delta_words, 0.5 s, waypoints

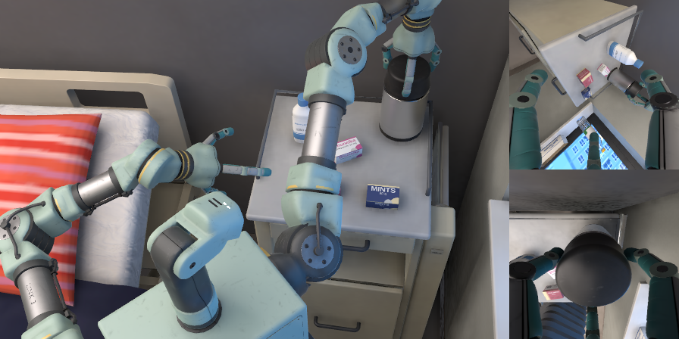R 272 1032 1056, 0 100 0, 76 0 -65, 99, tips 0 -58 147, 49 28 147, -52 25 147. L -133 1036 810, 63 64 43, -22 -38 90, 142, tips 0 82 147, 71 -41 146, -71 -41 147. Camera 2194, -7 79 61, 100 9 0

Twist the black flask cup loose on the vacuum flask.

R near 1 tipaway 0 open 10t500495500i504503500m496503500 L near 1 tipaway 0t500499500i500500500m500500500
